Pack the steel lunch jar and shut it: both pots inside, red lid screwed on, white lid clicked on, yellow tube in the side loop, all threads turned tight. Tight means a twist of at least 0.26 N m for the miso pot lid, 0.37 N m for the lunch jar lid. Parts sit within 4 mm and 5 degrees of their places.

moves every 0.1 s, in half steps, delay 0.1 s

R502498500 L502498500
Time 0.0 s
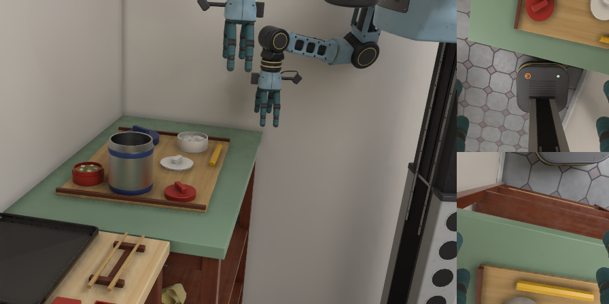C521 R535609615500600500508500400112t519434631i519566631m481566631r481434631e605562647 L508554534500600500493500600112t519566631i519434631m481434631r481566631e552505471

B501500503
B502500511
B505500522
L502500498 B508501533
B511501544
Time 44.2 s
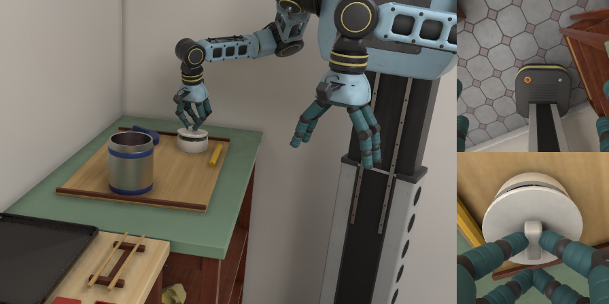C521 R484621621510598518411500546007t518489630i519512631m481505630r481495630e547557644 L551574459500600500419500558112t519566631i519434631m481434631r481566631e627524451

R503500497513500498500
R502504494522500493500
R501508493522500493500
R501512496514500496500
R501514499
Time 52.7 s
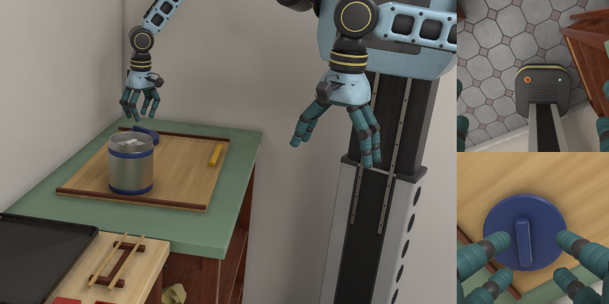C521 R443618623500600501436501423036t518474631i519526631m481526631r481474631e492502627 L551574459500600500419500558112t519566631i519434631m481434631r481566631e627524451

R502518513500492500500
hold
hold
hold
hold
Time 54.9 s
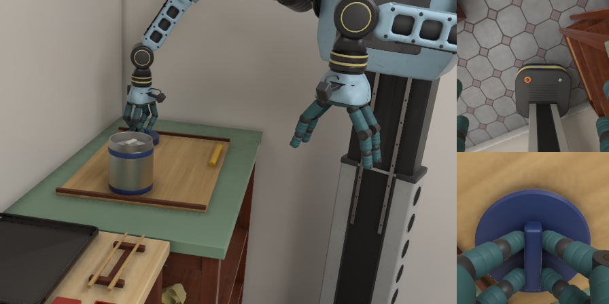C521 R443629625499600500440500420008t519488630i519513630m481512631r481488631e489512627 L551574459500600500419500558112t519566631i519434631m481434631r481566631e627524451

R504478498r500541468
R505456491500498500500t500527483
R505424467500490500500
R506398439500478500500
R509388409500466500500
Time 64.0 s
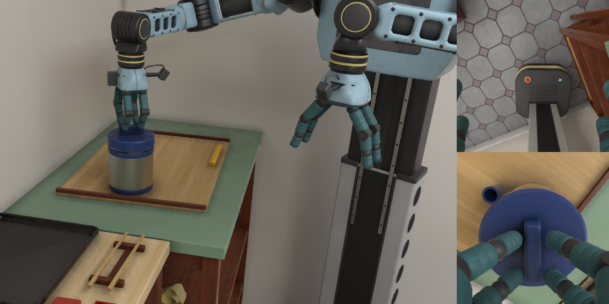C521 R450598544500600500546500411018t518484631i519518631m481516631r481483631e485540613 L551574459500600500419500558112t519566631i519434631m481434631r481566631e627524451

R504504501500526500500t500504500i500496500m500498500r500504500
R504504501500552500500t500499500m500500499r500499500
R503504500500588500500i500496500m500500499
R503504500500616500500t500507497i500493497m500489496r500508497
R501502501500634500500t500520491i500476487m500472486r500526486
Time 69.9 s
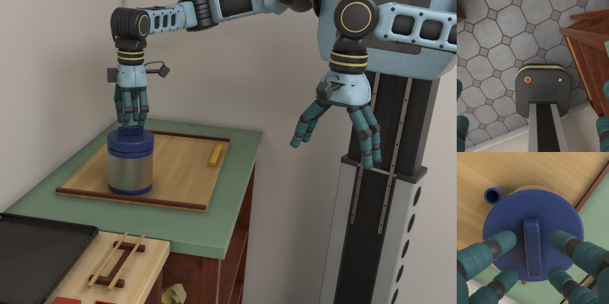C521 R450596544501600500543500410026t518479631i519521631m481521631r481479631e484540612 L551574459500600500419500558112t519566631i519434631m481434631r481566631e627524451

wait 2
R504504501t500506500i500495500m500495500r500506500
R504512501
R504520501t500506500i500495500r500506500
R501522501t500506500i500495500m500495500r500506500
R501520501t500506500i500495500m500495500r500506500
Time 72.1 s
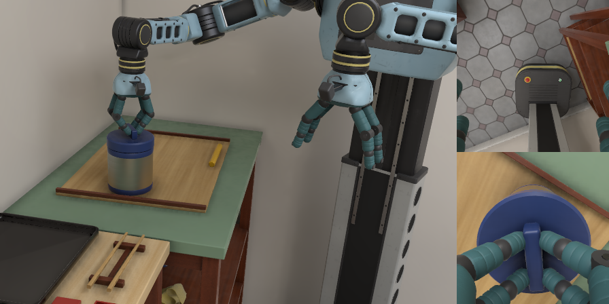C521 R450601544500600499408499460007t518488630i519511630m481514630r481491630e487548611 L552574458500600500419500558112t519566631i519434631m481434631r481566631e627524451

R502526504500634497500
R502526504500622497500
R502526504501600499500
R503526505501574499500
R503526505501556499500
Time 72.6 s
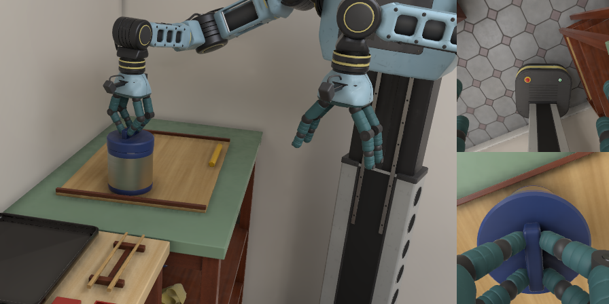C521 R450601543499600499414499551007t518489630i519511630m481514630r481491630e490553609 L552574458500600500419500558112t519566631i519434631m481434631r481566631e627524451

R503526505500544497500
R503528505500540497500
R503526505500538497500
R503526505501538499500
R503528505501538499500
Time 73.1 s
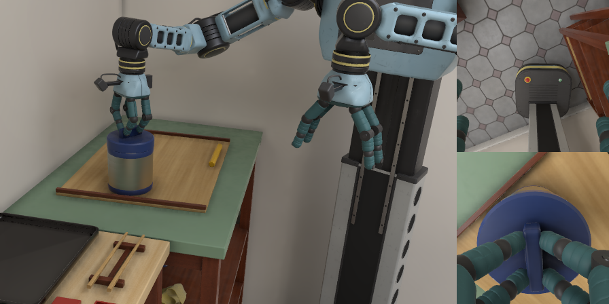C521 R450601543499600499434500575007t518489630i519511630m481514630r481491630e491556608 L551574458500600500419500558112t519566631i519434631m481434631r481566631e627524451

R503528505500538497500
R503526505500538497500
R503526505500536497500
R503528505501528499500
R503528505501522499500
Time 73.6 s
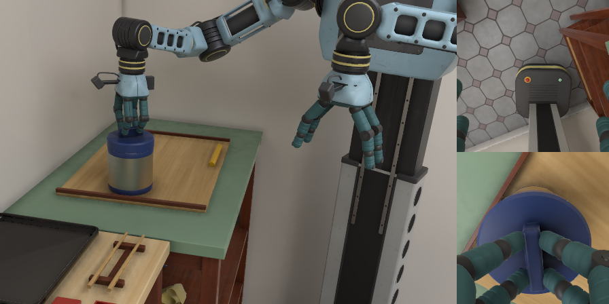C521 R450601543499600499454500589007t518488630i519511630m481514630r481491630e492558607 L551574458500600500419500558112t519566631i519434631m481434631r481566631e627524451

R503526505501518499500
R503526505500516497500
R497502503500496500500
hold
hold
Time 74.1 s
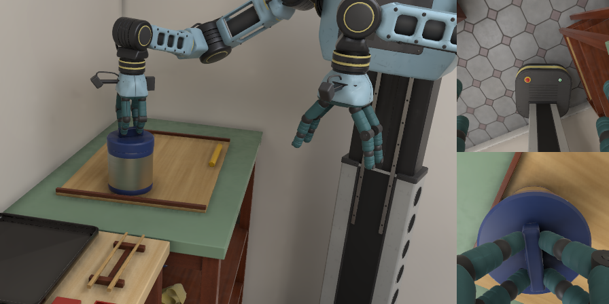C521 R450601543498600499463500593007t518488630i519511630m481515630r481492630e492559607 L551574458500600500419500558112t519566631i519434631m481434631r481566631e627524451

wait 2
R499502501t500516492i500477487m500476488r500523487
Rt499500500i500499500m500500499r500501500
Rt500498500i500502500m500502500r500498500
R500498503t500496500i500504500m500504500r500496500
R500490503t501492500i500509500m500508500r500489500
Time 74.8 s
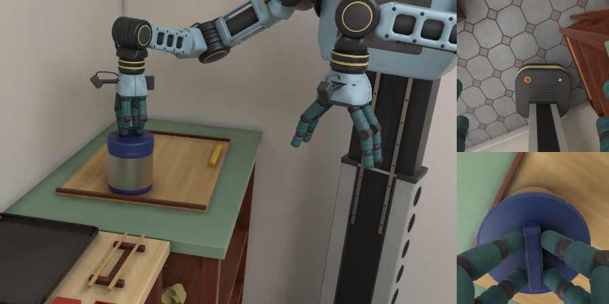C521 R449601543498600500459500591012t518486631i519514630m481516630r481488631e492558607 L551574459500600500419500558112t519566631i519434631m481434631r481566631e627524451

R500476503t501490500i500510500m500509500r500488500
R501464501t501493501i500507501m500504501e487480502
R504458501r500496501e482470505
R504468501e483472507
Rt500501500
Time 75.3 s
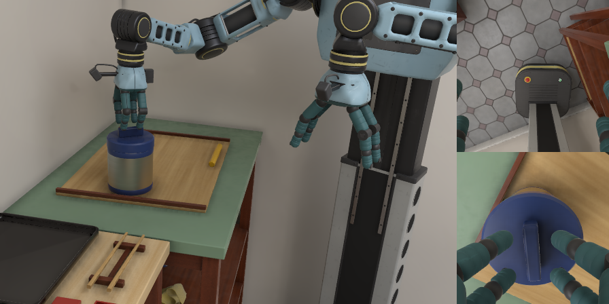C521 R449596544498600500459500591031t519476631i519523631m481523631r481477631e491556608 L551574459500600500419500558112t519566631i519434631m481434631r481566631e627524451

hold
hold
hold
hold
hold
R502498504 B501501500
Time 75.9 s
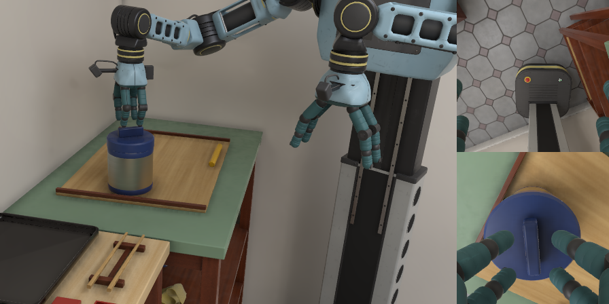C521 R449595544498600500459500591030t519477631i519523631m481523631r481477632e489554608 L551574459500600500419500558112t519566631i519434631m481434631r481566631e627524451

R499498507 B501503500
R497498513 B502506500
R494498516 B504508500
R493498523 B505510500
R489498525 B505512500
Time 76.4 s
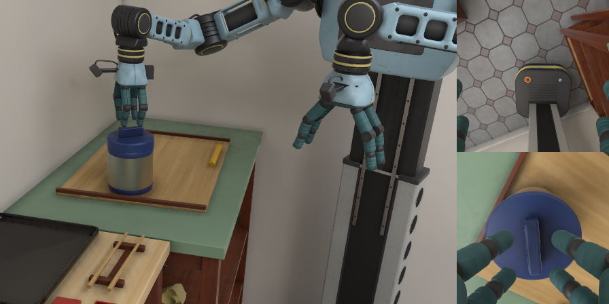C521 R449594543498600499459500591030t519477631i519523631m481523631r481477632e491553607 L552574456500600500419500558112t519566631i519434631m481434631r481566631e628524449

R485498532 B506513500
R485498535 B507514500
R484498536 B507515500
R482500535 B506515500
R484498536 B506514500
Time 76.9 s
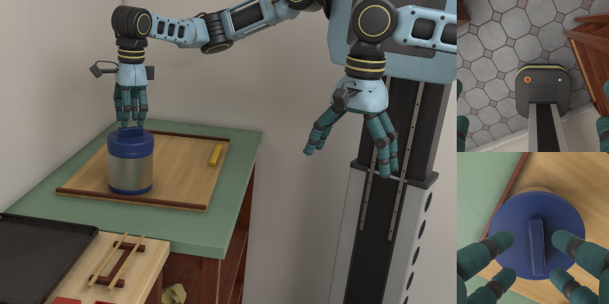C521 R449595542499600499459500591030t519477631i519523631m481523631r481477632e495552604 L556574449500600500419500558112t519566631i519434631m481434631r481566631e632524442

R484498536 B506514500
R484498536 B506513500
R486498531 B505512500
R487498526 B504509500
R491498522 B504508500
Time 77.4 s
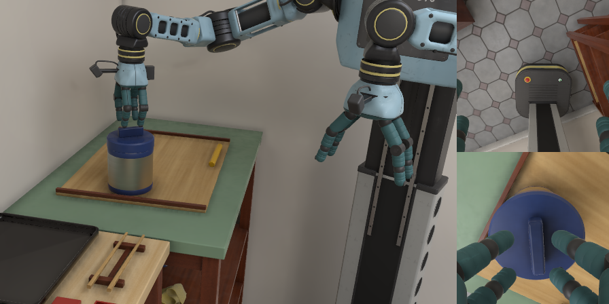C521 R449595543498600499459500591030t519477631i519523631m481523631r481477632e499550601 L559574444500600500419500558112t519566631i519434631m481434631r481566631e636524436

R494498519 B503505500
hold
hold
hold
hold
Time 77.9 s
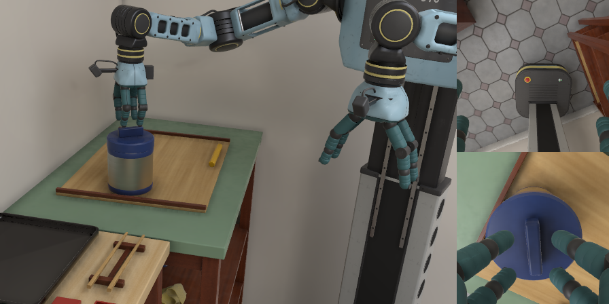C521 R449595543498600499459500591030t519477631i519523631m481523631r481477632e501549600 L560574441500600500419500558112t519566631i519434631m481434631r481566631e637524434

hold
hold
R514486515500498500500
R526478534500494500500
R554478569500484500500
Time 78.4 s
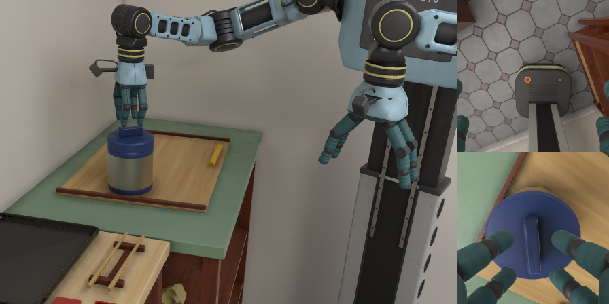C521 R449594544498600499459500591030t519477631i519523631m481523631r481477632e501549601 L560574441500600500419500558112t519566631i519434631m481434631r481566631e637524434

R577488603500474500500e577516585
R595504627501464499500e609524597
R603518643503456500500e629518599
R605532647504448498500e644514591
R604542648504444498500e654504580
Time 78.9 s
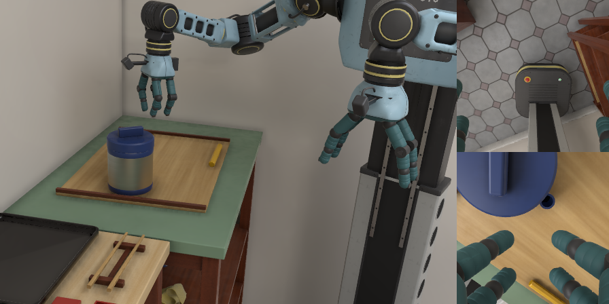C521 R464594564498600498441501581030t519477631i519523631m481523631r481477632e517553616 L561574442500600500419500558112t519566631i519434631m481434631r481566631e637524434

R604550645504440498500e658496566
R601558643504438498500e664502544
R600566640504438498500e667516517
R599572639504438498500e665534486
R597580634504440498500e658546458
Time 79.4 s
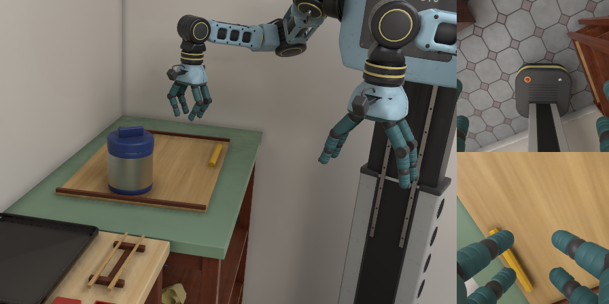C521 R482604592499600498414500552030t519477631i519523631m481523631r481477632e548555628 L560574442500600500419500558112t519566631i519434631m481434631r481566631e637524434

R597588629504444498500e642546442
R594596620504450498500e621542433
R587598610503458497500e595534435
R570586586503470497500e565532442
R549570559501480499500e539522459
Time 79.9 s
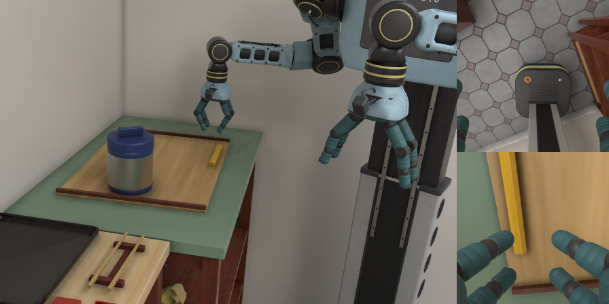C521 R499621616499600499402500520030t519477631i519523631m481523631r481477632e574562619 L561574441500600500419500558112t519566631i519434631m481434631r481566631e636524434

R530546532
hold
hold
hold
hold
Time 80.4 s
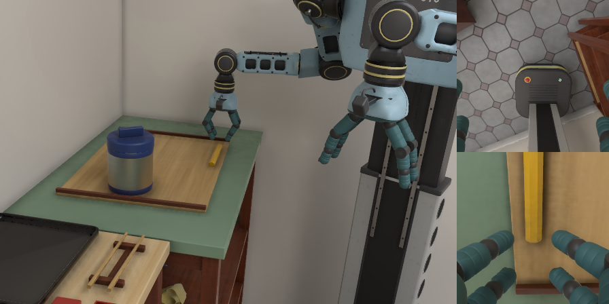C521 R504629621500600500401500513030t519477631i519523631m481523631r481477632e579565614 L561574441500600500419500558112t519566631i519434631m481434631r481566631e636524434

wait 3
R500500500
hold
hold
R501500501
hold
hold
R501508501t500505500i500495500m500495500r500506500
R501518501
R501530501501500501500t500505500i500495500m500495500r500506500
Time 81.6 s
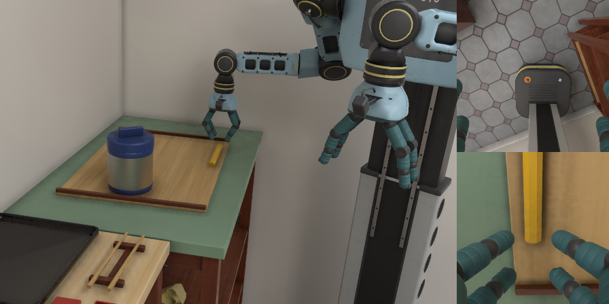C521 R504629621500600500401500513028t519478631i519522631m481522631r481478632e579565614 L561574442500600500419500558112t519566631i519434631m481434631r481566631e636524434

R500538500t500505500i500495500m500495500r500506500
R501536501t500505500i500495500m500495500r500506500
R501528501t500505500i500495500m500495500r500506500
Rt500505500i500495500m500495500r500506500
R503508500t500500499i500499500m500495500r500506500
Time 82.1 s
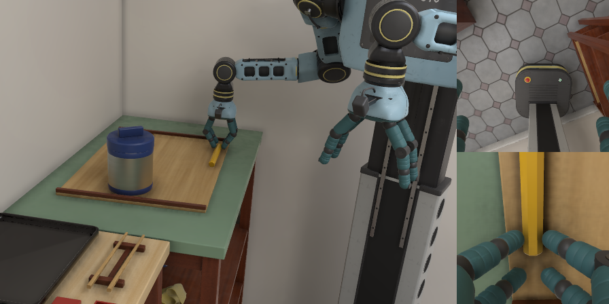C521 R503635621500600500401500513014t519485631i519516631m481515631r481486632e578567612 L561574442500600500419500558112t519566631i519434631m481434631r481566631e636524434

Rt500500499m500495500r500506499
Rm500495500r500506499
Rm500495500
Rt500502500i500496499m500497499r500503499
Rt500503499i500494498m500496498r500504498
